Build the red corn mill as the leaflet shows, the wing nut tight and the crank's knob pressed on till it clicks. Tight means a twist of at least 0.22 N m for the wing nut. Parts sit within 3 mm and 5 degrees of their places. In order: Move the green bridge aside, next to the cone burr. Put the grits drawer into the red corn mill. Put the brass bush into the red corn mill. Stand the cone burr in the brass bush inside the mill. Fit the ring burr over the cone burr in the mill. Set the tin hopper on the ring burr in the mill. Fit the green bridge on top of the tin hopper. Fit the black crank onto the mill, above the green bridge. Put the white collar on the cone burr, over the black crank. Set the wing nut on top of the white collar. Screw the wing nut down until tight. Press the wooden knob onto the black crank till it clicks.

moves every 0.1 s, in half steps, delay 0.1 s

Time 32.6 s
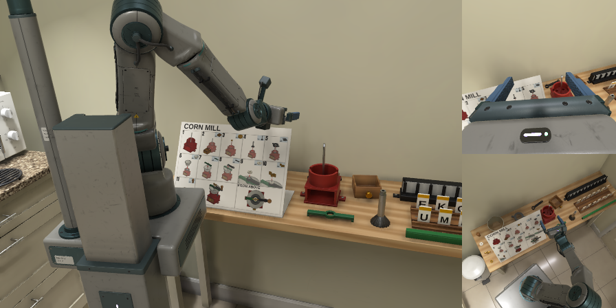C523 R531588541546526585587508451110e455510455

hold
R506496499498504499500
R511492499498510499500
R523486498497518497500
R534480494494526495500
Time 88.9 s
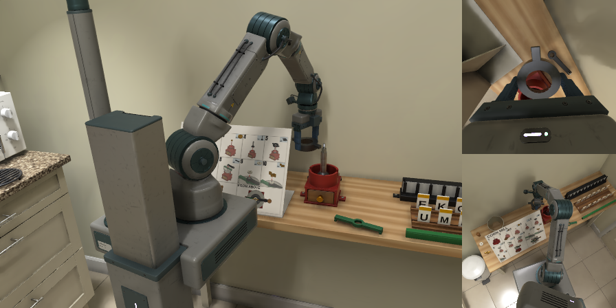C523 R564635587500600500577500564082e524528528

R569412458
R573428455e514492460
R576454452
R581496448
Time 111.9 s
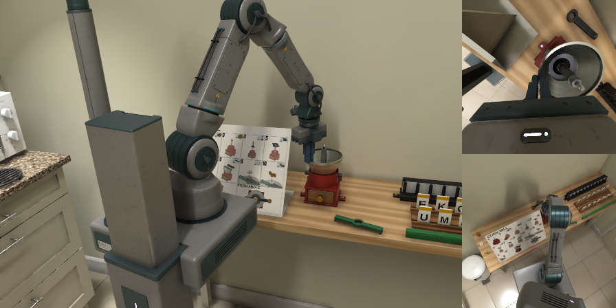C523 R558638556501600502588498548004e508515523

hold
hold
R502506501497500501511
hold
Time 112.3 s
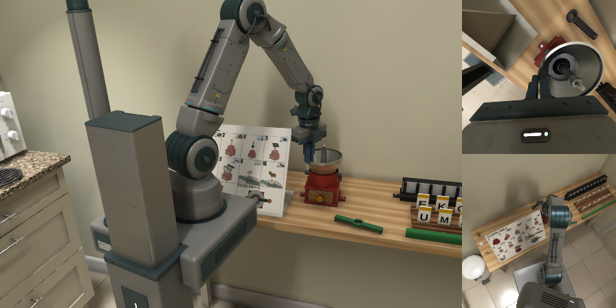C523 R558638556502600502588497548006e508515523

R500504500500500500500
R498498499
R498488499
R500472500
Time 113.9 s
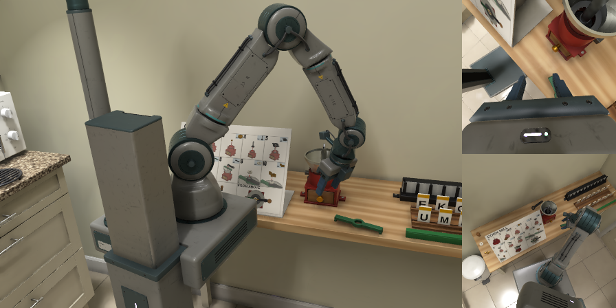C523 R567650522478591534584500555056e529521495

R586564470523494514500e592606447
R585560474521494513500
R575550479517494512500
R555534487512496508500
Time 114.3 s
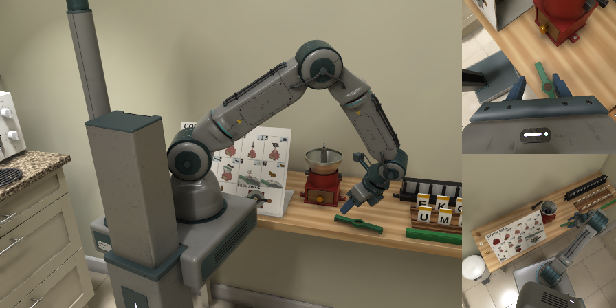C523 R584663516467582547581500559056e548542485

R534520495507498504500
R513508498504500501500
hold
hold
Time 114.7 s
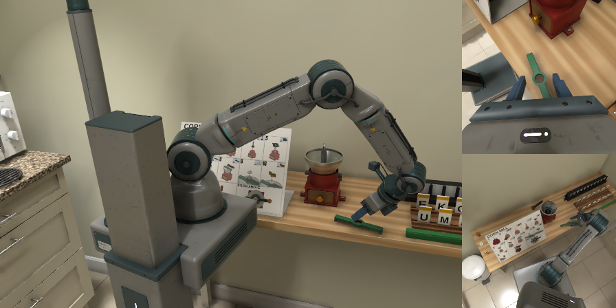C523 R590667515463578550580500560056e555554482

hold
hold
R496514505
R490530511
R488540515
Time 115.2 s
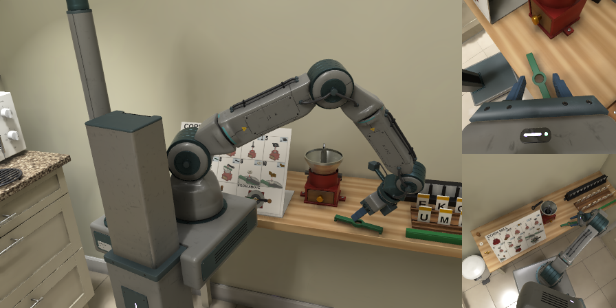C523 R590667515464579550580499560056e555554482

R492534512
R494522506
hold
hold
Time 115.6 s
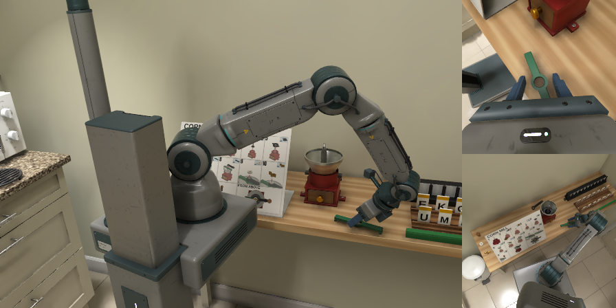C523 R588674517463579550580500560056e557558483

hold
R500500500500500500460
R500500500500500500460
R500500500500500500460
R500500500500500500490
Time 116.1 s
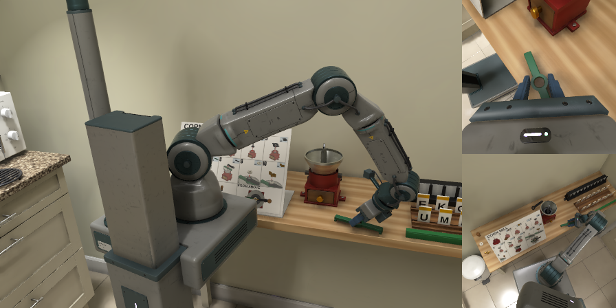C523 R588674517463579550580499560036e557558483

R500500500500500500490
R500500500500500500490
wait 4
R500484500
R499464502
R496436511500496500500
R490416522500494500500
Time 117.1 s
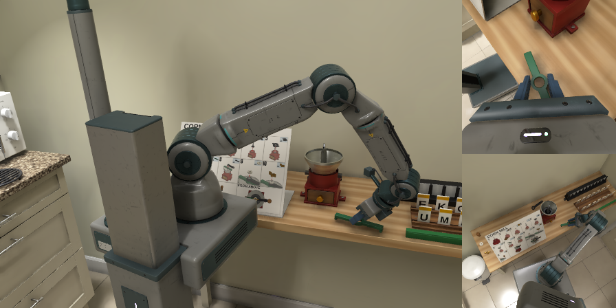C523 R588671517464579550580499560035e556556483

R489402532500492500500
R486398535500490500500
R484398539500488500500
R484398541499490502500
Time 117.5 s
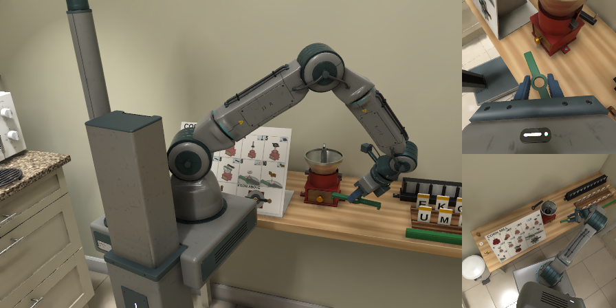C523 R586656522462579548578499563035e549543487

R483400545501490503500
R481402549502490501500
R479410556500488500500
R476418564500488500500
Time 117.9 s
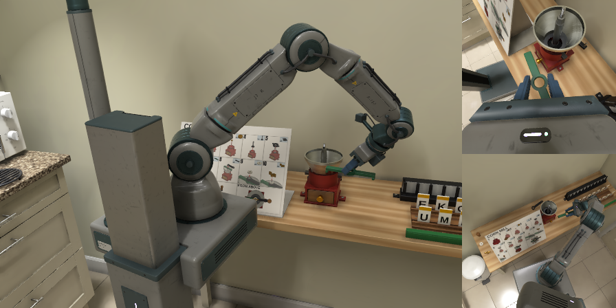C523 R583633532458579545573500569035e540532492

R475438574500490500500e475478523
R473460578502492501500e483486524
R473480578502492501500
R473492573501492503500
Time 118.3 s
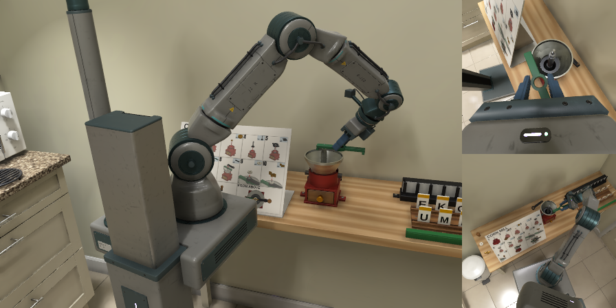C523 R578620546455579541567500574035e535527497

R474502569500494500500
R477506562500496500500
R482508553500496500500
R486508540500496500500
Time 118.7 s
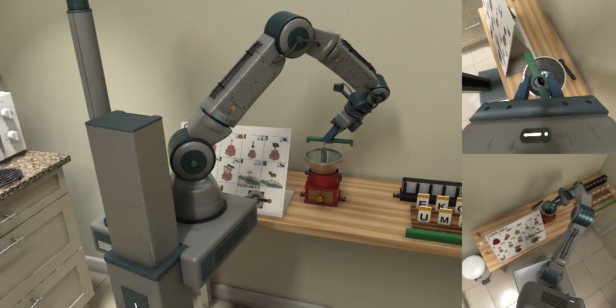C523 R573620560453579539564500577035e534527504

R493506521
hold
R500500500
hold
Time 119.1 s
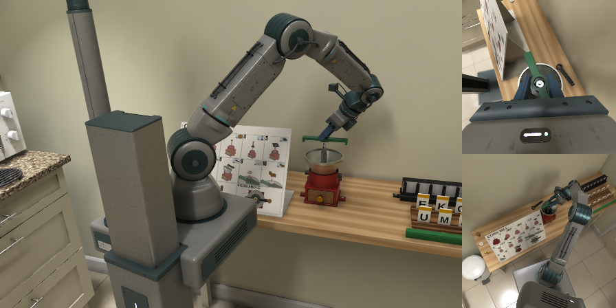C523 R571621565452579538562500578035e534528507

hold
R500516500502500501500
R500534500501500503500
R500544500
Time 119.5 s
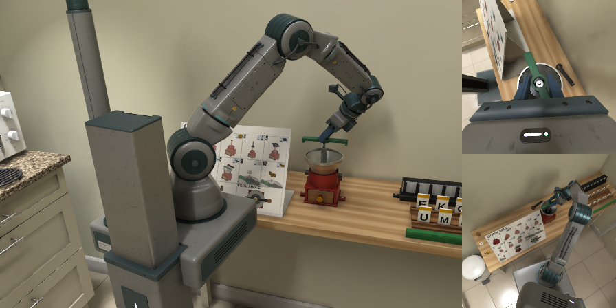C523 R571623565452579539562499578035e535529507

R500540500
R498534499
R500532500
R500528500
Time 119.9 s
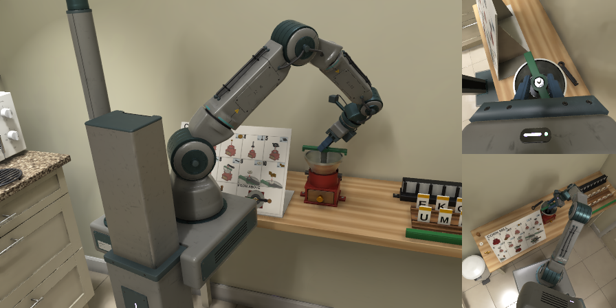C523 R571631565451578539562500578035e538533508

R498524499
R501514498
hold
hold
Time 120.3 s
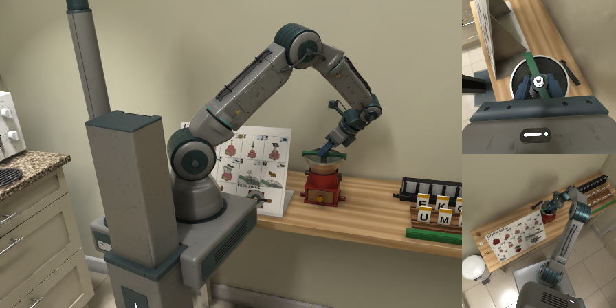C523 R571635565451578539562500578035e540535509

R500502500500500500511
hold
hold
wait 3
R504492495
